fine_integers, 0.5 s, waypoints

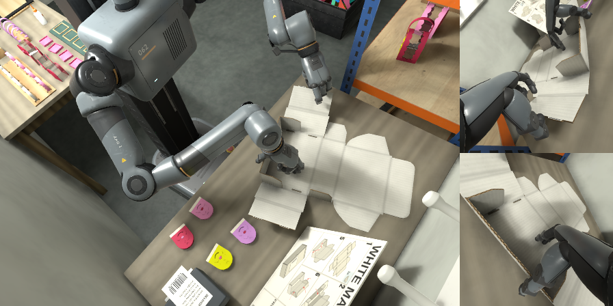R 541 -64 40, -31 -17 -94, 83 43 -35, 96, tips 17 -10 122, 29 104 124, 6 110 124, -13 40 67. L 534 208 77, 17 6 -98, -78 62 -10, 30, tips 19 -15 108, 27 -78 109, 6 -44 75, -13 -40 67. Base. Camera 741 -409 869, -37 32 -87, 82 55 -15
54061,-6434,3993,-15182,-25058,4621,9600,1732,-1018,12174,2889,10435,12406,560,11048,12384,-1312,4039,6665,53414,20824,7711,-12978,26605,-357,2957,1898,-1486,10785,2684,-7810,10891,560,-4376,7500,-1312,-4039,6680,0,0,0

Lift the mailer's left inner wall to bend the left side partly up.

53360,-6664,2551,-14856,-24635,5242,8443,1799,-809,12196,2885,10595,12320,560,9703,12682,-1320,4038,6674,54696,15264,12919,-13002,26622,-349,2919,1798,-1486,10785,2646,-7808,10896,560,-4377,7511,-1313,-4038,6690,-4,0,5
